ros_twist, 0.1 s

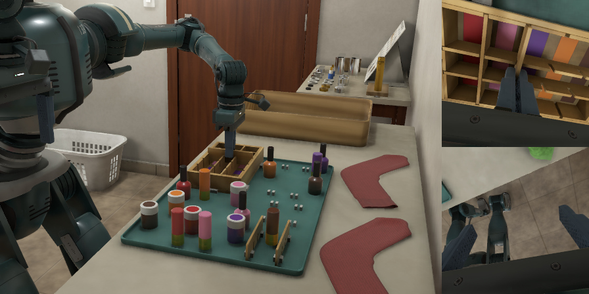R 310 -301 270, 0 0 -100, 0 -100 0, 110. L 334 352 58, 0 0 -100, 16 -99 0, 3. Base. Camera 886 -786 520, -43 84 -33, 89 46 2

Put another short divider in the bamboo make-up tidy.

right_twist: {linear: {x: 0.000, y: 0.000, z: 0.000}, angular: {x: 0.00, y: 0.00, z: 0.00}}
right_gripper: {position: 0.110}
left_twist: {linear: {x: 0.001, y: 0.000, z: -0.025}, angular: {x: 0.00, y: 0.00, z: 0.00}}
left_gripper: {position: 0.000}
cmd_vel: {linear: {x: 0.000, y: 0.000}, angular: {z: 0.00}}
